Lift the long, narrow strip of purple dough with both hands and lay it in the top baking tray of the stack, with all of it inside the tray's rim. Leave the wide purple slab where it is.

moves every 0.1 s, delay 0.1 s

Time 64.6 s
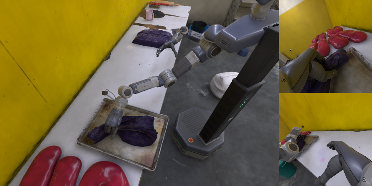C548 R550671494492557418400495506096t516480618i521614620m504614621r487615617l472612597e653673525 L454693355469592478521529593015t535484623i521449626m505457623r487453621l472395602e544667429

hold
hold
hold
Lt487482498i499511496m500499500r500498501
Lt486492500i500495501m499485504r499485503l500503502
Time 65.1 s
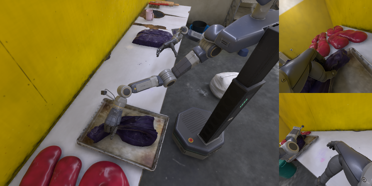C548 R550671494492557418400495506096t516480618i521614620m504614621r487615617l472612597e653673525 L453693355469593478520529594016t534484624i521449626m505457623r487453621l472395602e543666429

Lt484507502i501468503m499466505r498468503l500507504
Lt483516501i500458500m499456502r499458500
L505500497t480518500i499463498m500469499r499473499l499504502
Lt482516498r501488498l501505502
